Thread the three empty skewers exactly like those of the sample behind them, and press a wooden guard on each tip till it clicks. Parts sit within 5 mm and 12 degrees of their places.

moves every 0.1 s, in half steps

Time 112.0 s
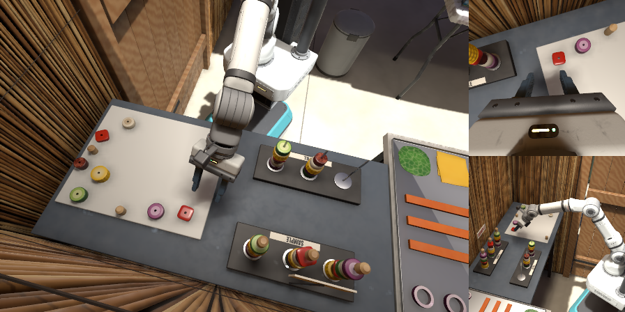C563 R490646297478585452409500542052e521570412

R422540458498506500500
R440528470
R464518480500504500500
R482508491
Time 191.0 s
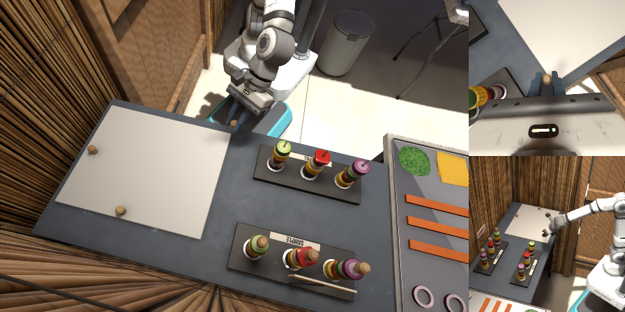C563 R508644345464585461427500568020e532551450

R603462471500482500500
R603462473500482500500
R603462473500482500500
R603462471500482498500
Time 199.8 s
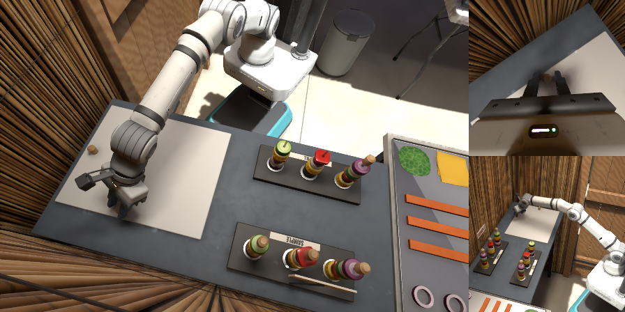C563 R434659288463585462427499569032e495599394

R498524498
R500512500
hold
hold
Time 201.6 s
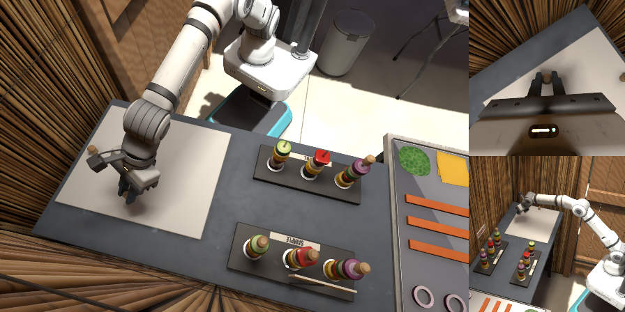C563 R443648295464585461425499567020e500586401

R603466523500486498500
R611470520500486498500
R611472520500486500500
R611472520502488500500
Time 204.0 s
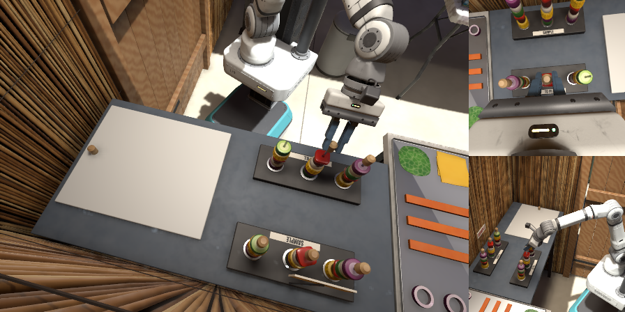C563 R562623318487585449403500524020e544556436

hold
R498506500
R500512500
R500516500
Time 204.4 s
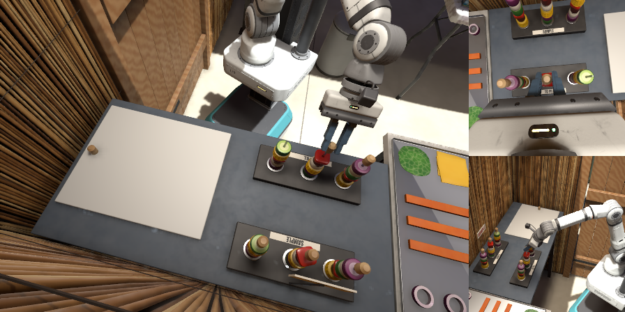C563 R562624318487585449403500524020e544556436

R500518500
R498520500
R498520500
R500518500
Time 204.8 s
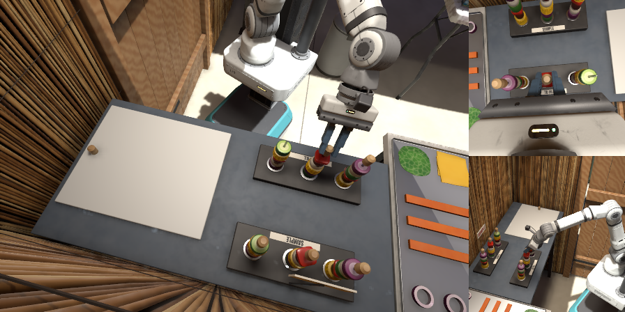C563 R562628318487585449403500524020e544556435

R500518500
R500522500
R500522500
R500524500
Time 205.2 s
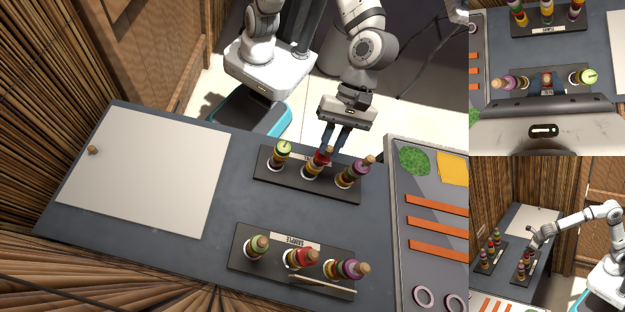C563 R562628318487584447403501524020e544556435

hold
hold
hold
R500508500
R500494500
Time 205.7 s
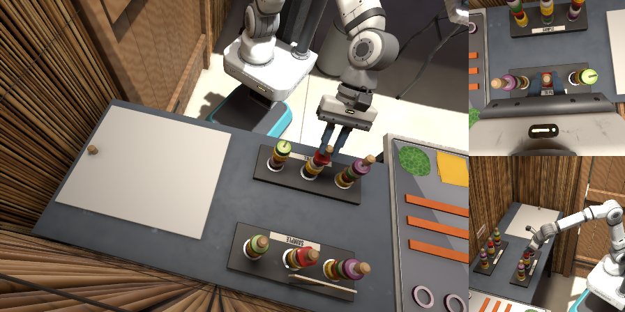C563 R562628318487585448403500524020e544556435

R500492500
hold
hold
R500494498498500500512
R500498498
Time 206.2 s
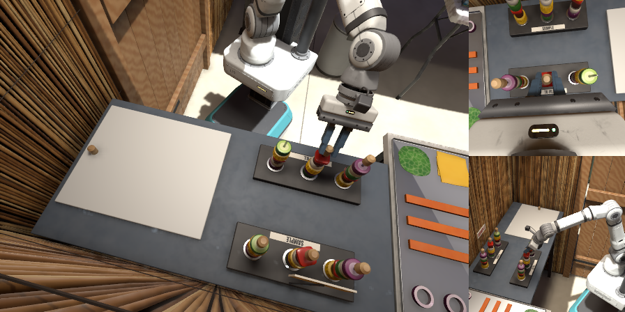C563 R562628318487585449403500524020e544557435

hold
R500504502
hold
hold
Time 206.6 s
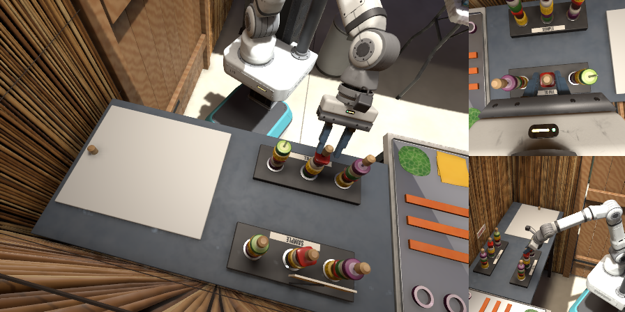C563 R562628318487585448403500524032e544556435

hold
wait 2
R502484510
R503468520
R499452531
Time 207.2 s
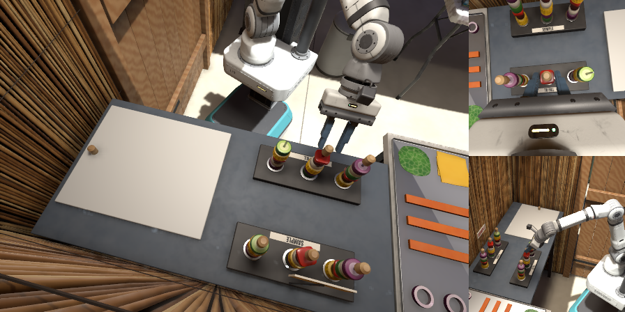C563 R562624321487585448403500524032e543556437

R489448532
R458462525500506500500
R426480517500510500500
R398496509502514500500
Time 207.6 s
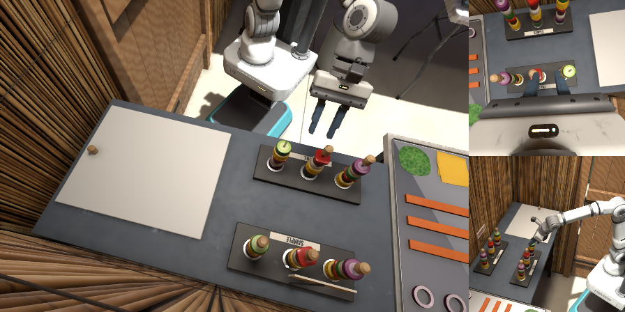C563 R552618325485585449404500528032e540553444

R386502507500516500500
R380506508500516502500
R377510506500514502500
R379514506500512500500
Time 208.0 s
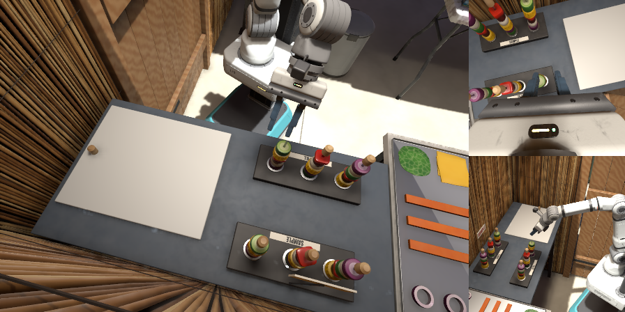C563 R531619326480585451407500537032e535552446

R380518508500514500500
R382522508500518500500
R382526508500522502500
R382530508500522502500
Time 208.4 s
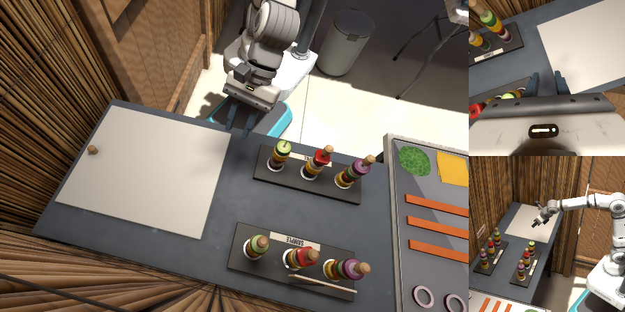C563 R507623327475585453412500548032e530552445

R382532508500520502500
R384534507500518500500
R386536507500516500500
R384534507500516500500
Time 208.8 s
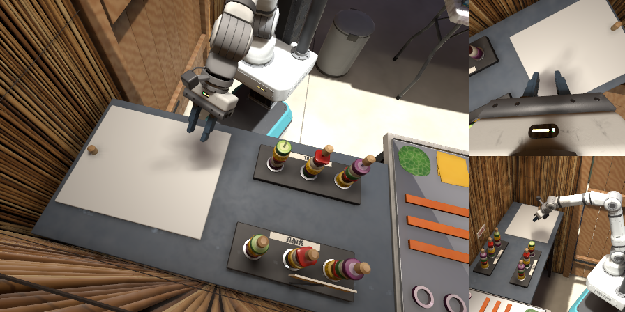C563 R480631329469585458420500560032e524554440

R384534507500516502500
R384534507500516502500
R386534507500518502500
R384534509500518500500
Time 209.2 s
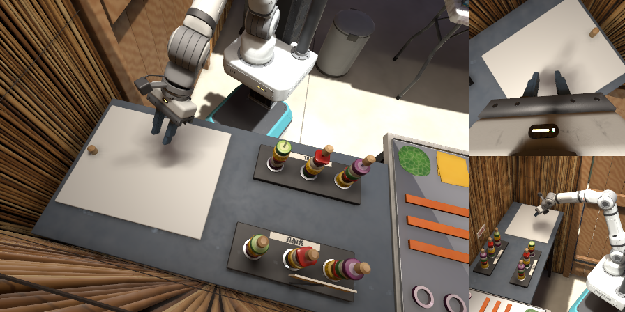C563 R456638330464585462427500569032e516558434

R384534507498516500500
R384534509498516502500
R386534509500516502500
R386534507500516500500
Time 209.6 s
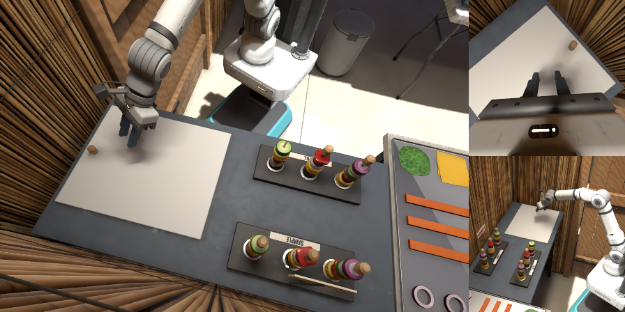C563 R436644332460585465434500575032e505564427

R384534507500516500500
R390532508500516502500
R400530507500516502500
R424522505500512502500
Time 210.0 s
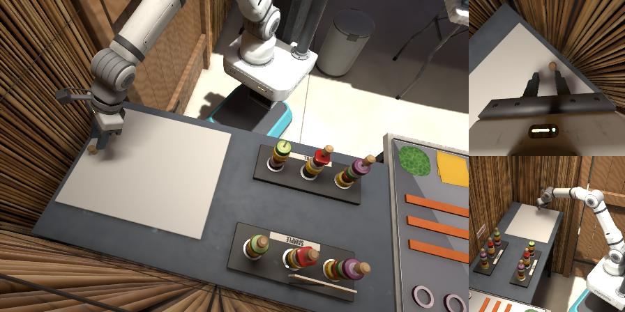C563 R411652333456585471444500583032e493573421

R450514504500508500500
R478504502
hold
hold
hold
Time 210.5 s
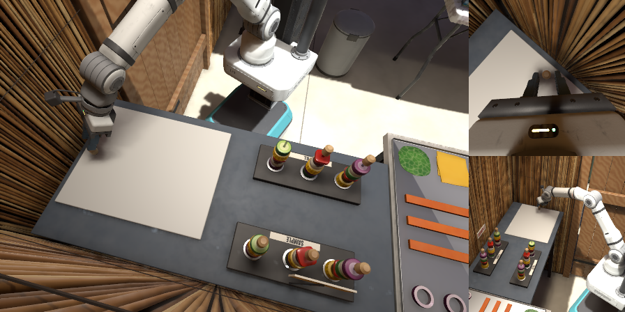C563 R407653333456585472446500584032e489576419

hold
hold
hold
R502500502
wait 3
R493510495
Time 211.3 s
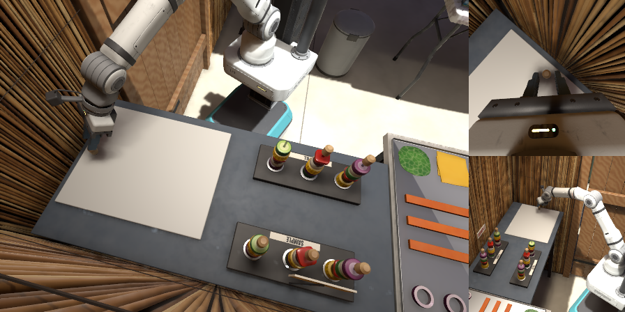C563 R407653333456585472446500584032e489576419

R487520492
R484534490
R488538492
R495532495
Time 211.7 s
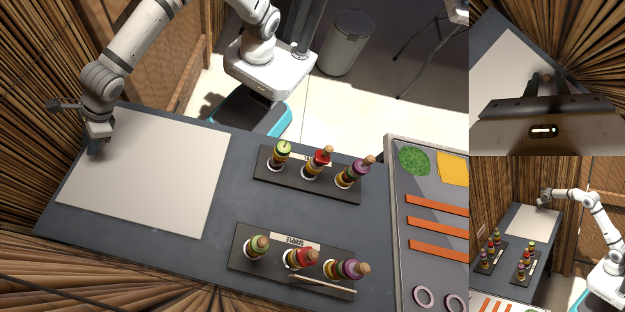C563 R405659332456585472446500584032e487579417

R498522498
R500510502
hold
R500500500
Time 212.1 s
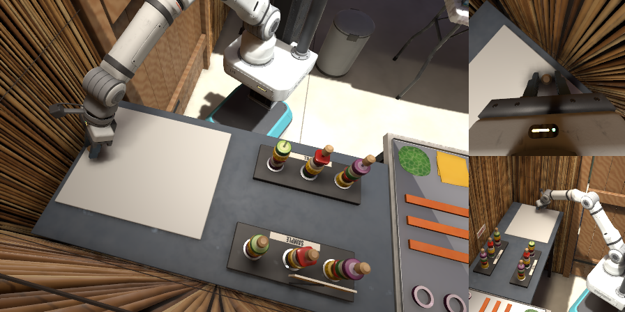C563 R404662332456585472446500584032e486580416

R500498500500500500468
hold
hold
hold
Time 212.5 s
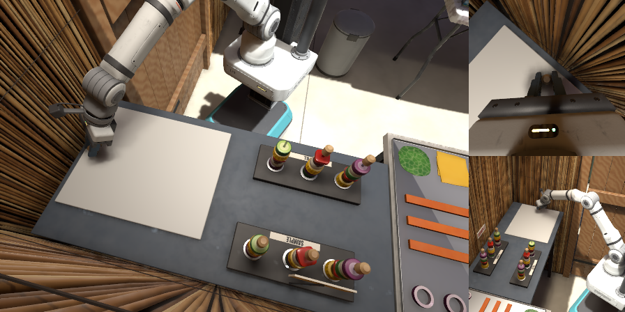C563 R404662331456585472446500584020e486580416

hold
hold
R503484504
R509464507
R524440510
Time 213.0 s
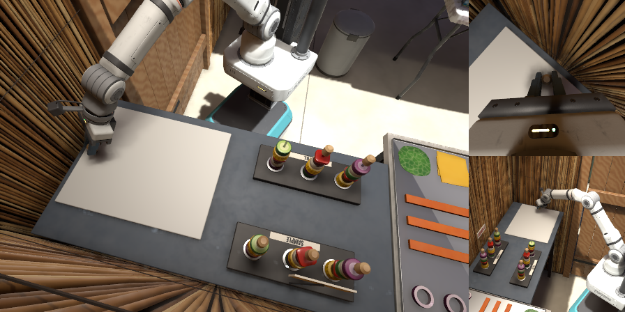C563 R405659332455585472446500584020e487579417

R540432509500498500500
R567438503500492500500
R591454497500484500500
R608468490500480500500
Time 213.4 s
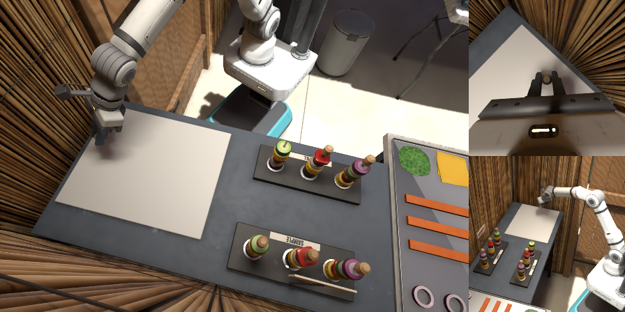C563 R417647333457585469442500581020e496570423

R612472489500480500500
R614472489500480500500
R614472491500480498500
R616472491500480498500
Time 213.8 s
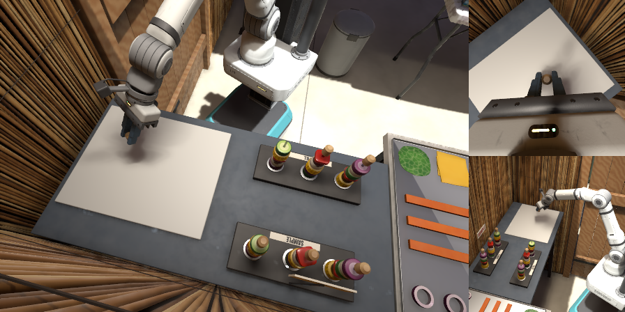C563 R437642331460584464432499573020e507562429

R614474491500480498500
R616472491502480500500
R614472491502482500500
R614472489500482500500
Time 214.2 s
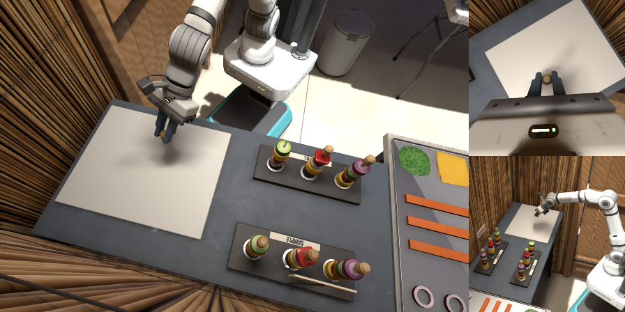C563 R464636329466585459422499562020e517557435

R614474489500480498500
R614474491500480498500
R616472491500480498500
R616472491500482500500
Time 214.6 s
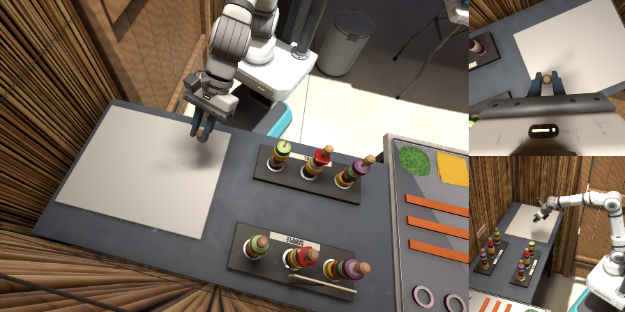C563 R487630327473585454414500551020e525554441

R614472491500480500500
R614474489500480500500
R614472491500480498500
R614474491500480498500
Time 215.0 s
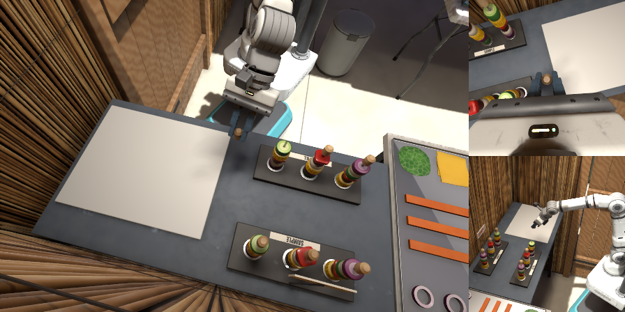C563 R510625325479585451408499539020e530553444

R612476491500478498500
R604486491500482500500
R594496492500486500500
R572506494500490500500
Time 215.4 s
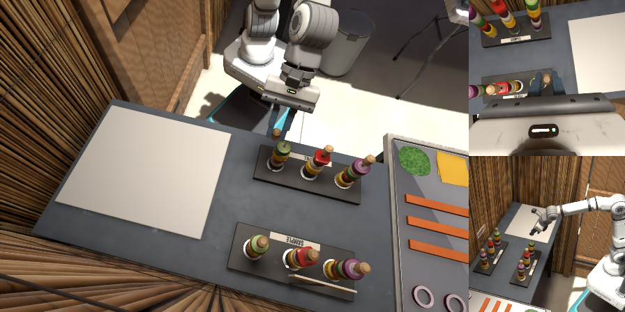C563 R531622324485585449404499527020e535552445

R548510498500492498500
R522508498
hold
hold
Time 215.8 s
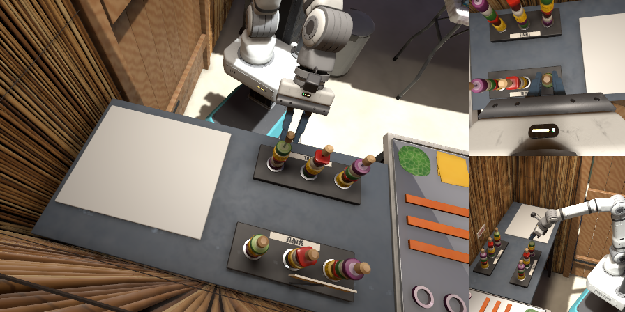C563 R538623324487585448403500524020e536553444

hold
hold
R500504502
R500510502
R500516502
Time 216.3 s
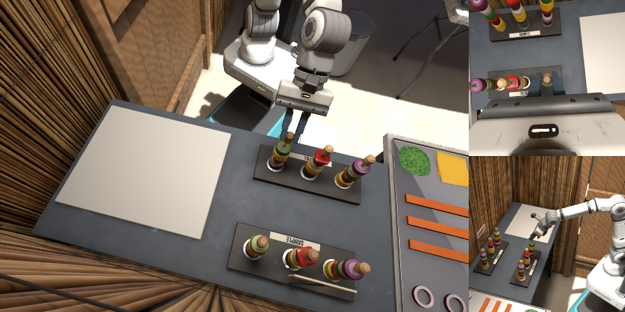C563 R538624324487585448403500524020e536553444

R500518500
R500520500
R500520500
R500518500
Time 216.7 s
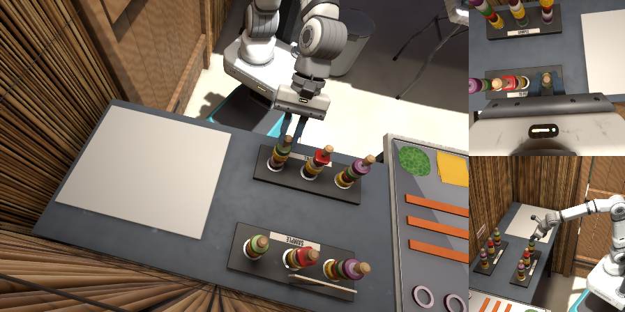C563 R538628324487584448403500524020e536553443

R500516500
R500520500
R500522500
hold
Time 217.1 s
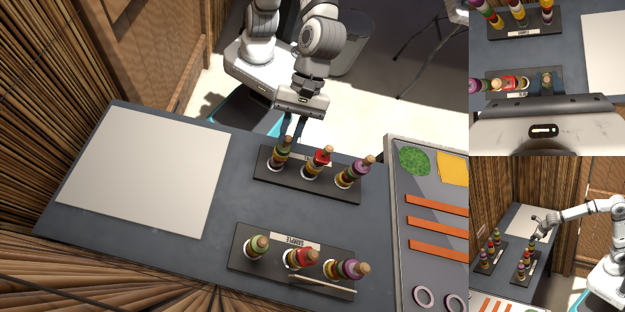C563 R538628324487584447403500524020e536553444

hold
R500508500
R500494500
R500492500
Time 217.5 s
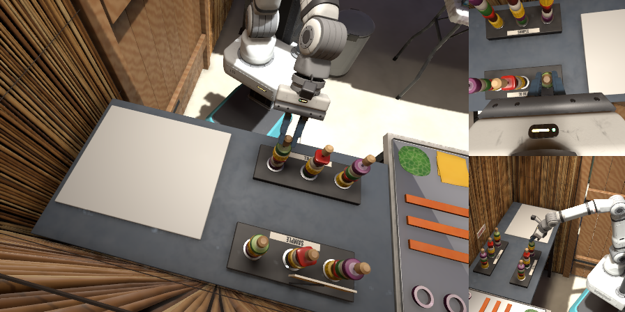C563 R538628324487585448403500524020e536553444

R500490500
R500490500500500500500
hold
hold
R500494500498500500512
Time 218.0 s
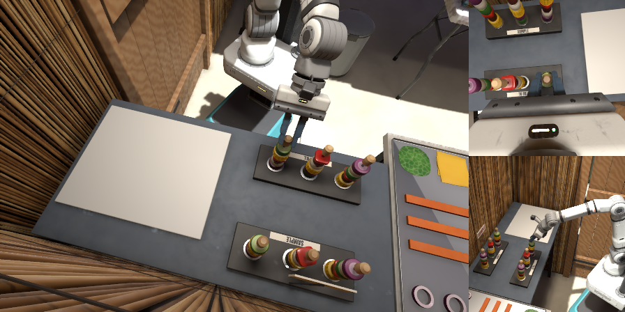C563 R538628324487585449403500524020e536553443

R500498500
hold
R500502500
hold
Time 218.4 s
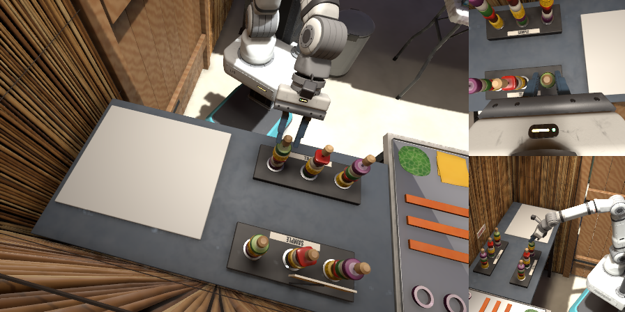C563 R538628324487585448403500524032e536553443

hold
hold
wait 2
R502486510
R503470520500500500540
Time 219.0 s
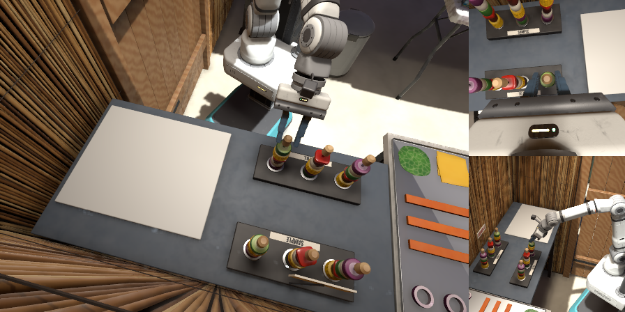C563 R538627325487585448403500524032e536553444

R503448532500500500540
R495436541500500500540
R467434546502506500540
R441442548502514500539
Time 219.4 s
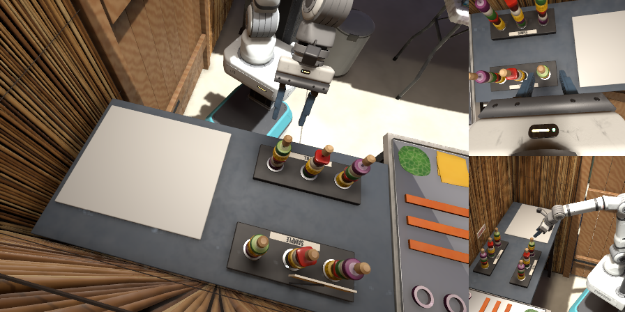C563 R534614333486585449404500526055e535550453

R424450543500518500500
R428456541500516500500
R443466532500512500500
R463478520
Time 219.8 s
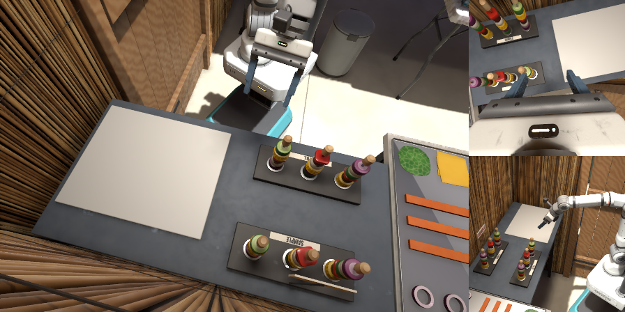C563 R521606340481585450407501536080e533549462

R482490511500504502500
hold
hold
hold
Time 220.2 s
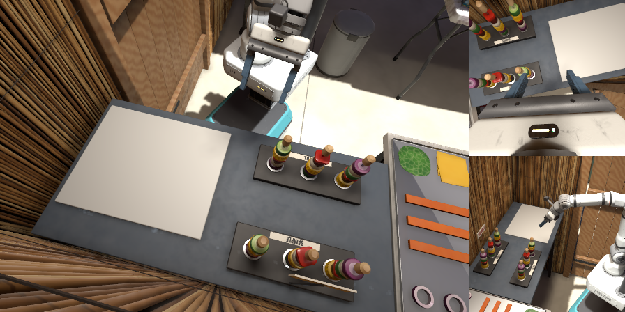C563 R520605341480585451407500537080e533549463

hold
hold
hold
hold
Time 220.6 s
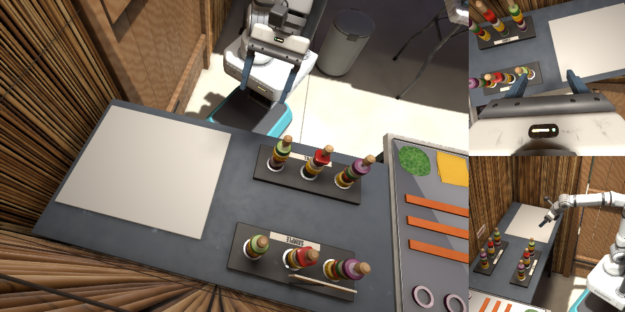C563 R520605341480585451407500537080e533549463

hold
hold
hold
hold
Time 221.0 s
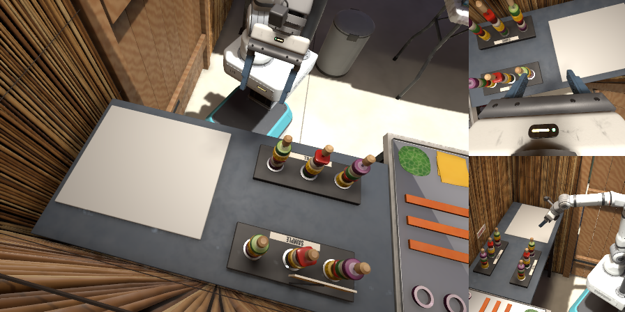C563 R520605341480585451407500537080e533549463

done
